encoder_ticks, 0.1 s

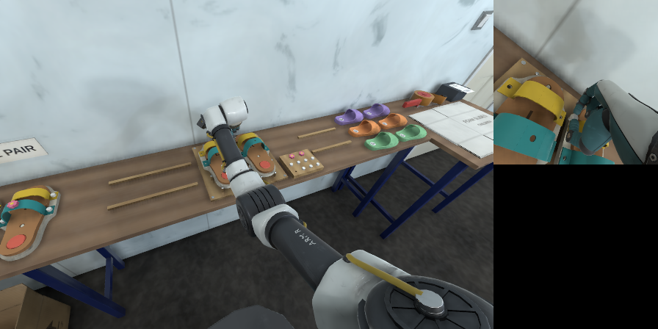R joints 56 6 57 -8 -72 4, 703 -328 64, -3 -14 -99, 98 -18 0, 3, tips 17 31 107, 19 54 108, 6 45 65, -10 42 58, -22 41 52. Torso joints 272. Base. Head -30 40. Camera 114 -45 582, 60 -38 -71, -49 -87 5
2690,2114,2696,1961,1232,2096,3,17,31,107,19,54,108,6,45,65,-10,42,58,-22,41,52,272,0,0,2048,1711,2503

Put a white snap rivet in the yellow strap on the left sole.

2678,2113,2679,1959,1264,2101,0,17,33,105,20,49,105,6,45,66,-10,42,58,-22,41,52,272,0,0,2048,1712,2504
